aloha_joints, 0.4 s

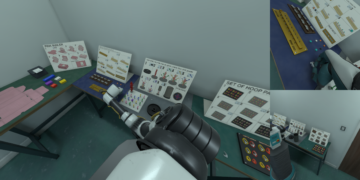R joints 18 7 82 -21 -74 48, 519 -352 2, 0 0 -100, 68 -73 0, 0, tips 17 37 106, 19 54 108, 7 45 66, -10 41 59, -21 41 53. Torso joints 412. Base. Head -48 47. Camera 48 -63 664, 45 -51 -74, -75 -66 0
[0.312, 0.115, 1.435, -0.361, -1.294, 0.833, 0.00, 0.017, 0.037, 0.106, 0.019, 0.054, 0.108, 0.007, 0.045, 0.066, -0.010, 0.041, 0.059, -0.021, 0.041, 0.053, 0.412, 0.000, 0.000, 0.000, -0.846, 0.819]

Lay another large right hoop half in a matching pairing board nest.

[0.317, 0.118, 1.462, -0.356, -1.323, 0.820, 0.00, 0.017, 0.039, 0.105, 0.019, 0.052, 0.107, 0.007, 0.044, 0.067, -0.010, 0.042, 0.059, -0.021, 0.040, 0.054, 0.412, 0.000, 0.000, 0.000, -0.845, 0.819]
